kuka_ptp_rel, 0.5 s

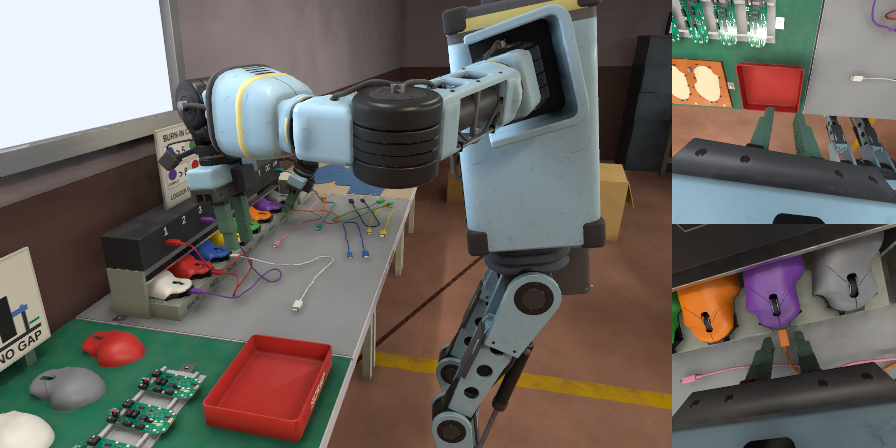R joints 57 35 -59 77 41 -65 39, 589 -274 54, 42 -1 -91, -1 -100 0, 30. L joints 81 70 -69 99 87 -102 18, 406 443 247, -14 2 -99, -17 -99 0, 28. Torso joints 507. Base. Camera 83 1078 526, 24 -91 -35, -97 -25 -1

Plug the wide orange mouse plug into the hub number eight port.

R: PTP_REL {A1 2.09, A2 2.59, A3 1.74, A4 6.44, A5 1.92, A6 -6.09, A7 0.94}
